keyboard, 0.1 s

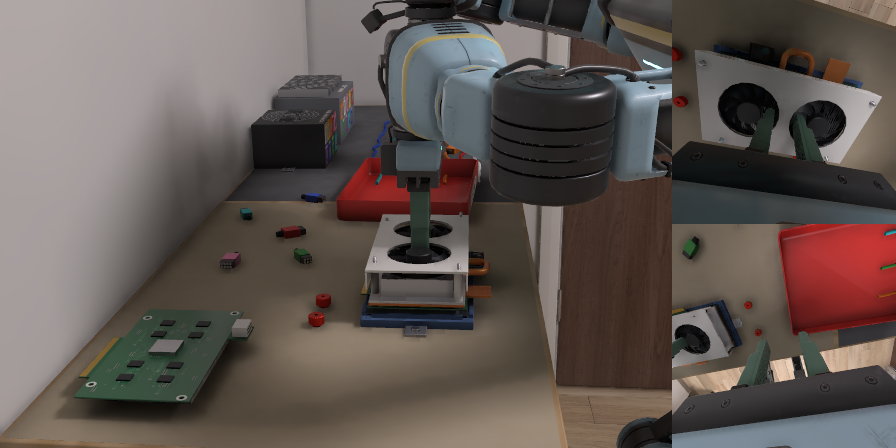R 126 242 1234, 0 100 0, 15 0 99, 39. L 88 338 991, 0 100 0, -14 0 -99, 26. Base. Camera 409, -1 31 95, 100 4 0

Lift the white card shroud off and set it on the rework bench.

L> x17
